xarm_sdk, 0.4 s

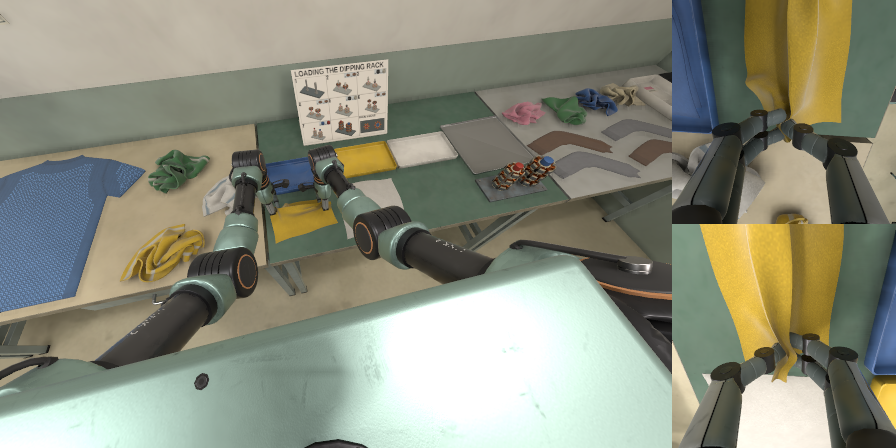R 596 -80 49, -1 4 -100, 100 0 -1, 0, tips 0 -5 142, 12 8 145, -12 8 145. L 602 100 80, 2 -5 -100, -100 -1 -2, 0, tips 0 5 142, 12 -6 144, -12 -6 144. Base. Camera 119 -15 769, 47 -11 -88, -23 -97 0
right.set_servo_cartesian([595.9, -79.6, 49.1, -179.4, -2.3, 90.1])
right.set_gripper_position(0)
right.move_thumb(0.0, -5.2, 142.2)
right.move_index(11.5, 8.3, 144.8)
right.move_middle(-11.5, 7.7, 144.8)
left.set_servo_cartesian([602.2, 99.5, 80.3, -179.0, -2.9, -89.7])
left.set_gripper_position(0)
left.move_thumb(0.0, 5.2, 142.1)
left.move_index(11.5, -5.9, 143.9)
left.move_middle(-11.5, -5.6, 144.0)
base.move(0.0, 0.0, 0.0)

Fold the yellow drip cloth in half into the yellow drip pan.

right.set_servo_cartesian([606.8, -81.7, 79.5, -179.5, -2.2, 90.1])
right.move_thumb(0.0, 4.7, 137.2)
right.move_index(11.5, -0.1, 141.4)
right.move_middle(-11.5, -1.2, 140.8)
left.set_servo_cartesian([616.5, 99.0, 101.5, -178.8, -3.0, -89.6])
left.move_thumb(0.0, -19.0, 125.7)
left.move_index(11.5, 13.5, 132.9)
left.move_middle(-11.5, 14.1, 133.6)
base.move(0.1, 0.0, 0.0)
